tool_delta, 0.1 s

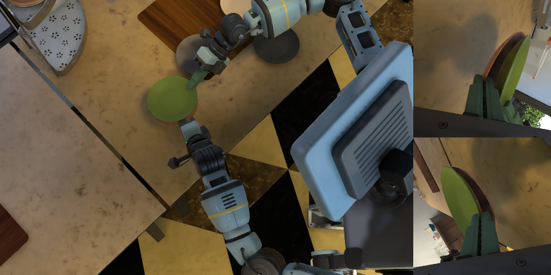R -66 1225 600, -60 60 -53, 51 80 33, 2. L -94 1249 486, -37 57 73, -25 -82 51, 2. Camera 2097, -2 94 33, 100 2 0

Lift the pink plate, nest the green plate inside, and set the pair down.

R500502495500500500511 L500500500500500500498
